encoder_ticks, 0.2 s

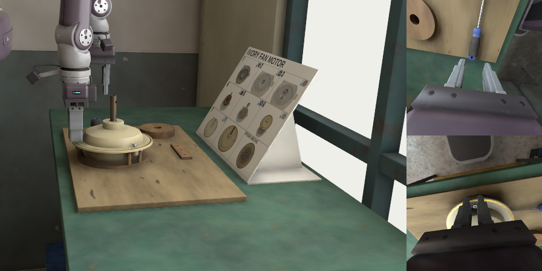R joints -41 49 20 116 1 -6 39, 281 3 891, 0 0 -100, -2 100 0, 18. L joints 12 18 54 96 0 12 79, 353 253 945, -1 0 -100, -100 0 1, 40. Torso joints 836. Base. Camera 199 -1208 1238, 29 92 -27, 96 -29 6
1583,2608,2276,3369,2054,1984,2496,18,2185,2255,2657,3145,2042,2189,2943,40,836,0,0,2048

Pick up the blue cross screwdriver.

1584,2579,2271,3389,2055,1998,2494,18,2185,2255,2657,3145,2042,2189,2943,40,836,0,0,2048
